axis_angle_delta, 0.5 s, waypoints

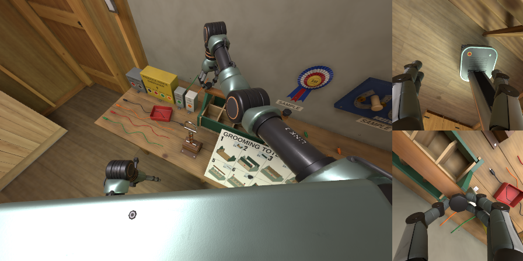R 675 -107 256, 0 0 -100, -30 95 0, 27, tips 0 -22 145, 12 22 146, -12 22 146. L 251 255 29, 0 0 -100, 0 -100 0, 126, tips 0 75 145, 12 -74 147, -12 -74 147. Base. Camera 121 -4 741, 50 -3 -87, -6 -100 0

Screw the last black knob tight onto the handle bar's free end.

right position: -0.2 0.1 0.0; rotation: 0.00 0.00 -1.00 63.1; gripper: 1.3; thumb: 0.0 1.7 -0.6; index: 0.0 -1.2 -0.3; middle: 0.0 -1.2 -0.4
left position: 0.0 0.0 0.0; rotation: -0.90 -0.45 -0.01 0.3
base: -0.1 -0.1 0.0
